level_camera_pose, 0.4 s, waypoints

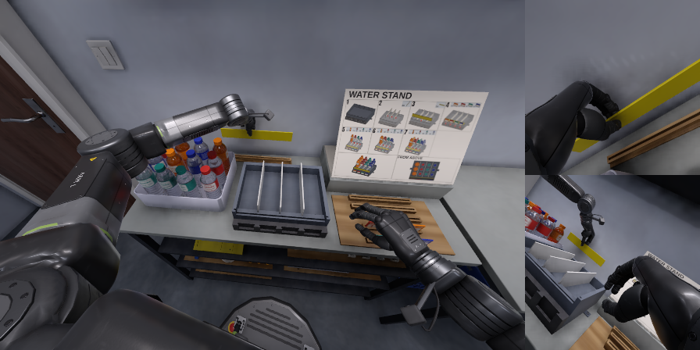R 243 434 226, -29 71 65, -29 -71 64, 16, tips 15 31 124, 24 62 125, 7 62 125, -10 41 66, -21 39 59. L -57 425 625, 2 98 21, -12 21 -97, 0, tips 15 -40 124, 23 -55 125, 7 -54 125, -10 -41 57, -22 -41 52. Base. Head 19 45. Camera 586, -1 74 67, 100 2 0
R561608306471571565471429564016t500500500i500500500m500500500r500500500l500500500 L486606406502598521488521403000t500500500i500500500m500500500r500500500l500500500 B500500500 E500500

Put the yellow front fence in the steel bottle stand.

Ri499501500r500500499l501500499 L488585398502598520488520403000t502485494i499507497m499507496r500498499l500499499
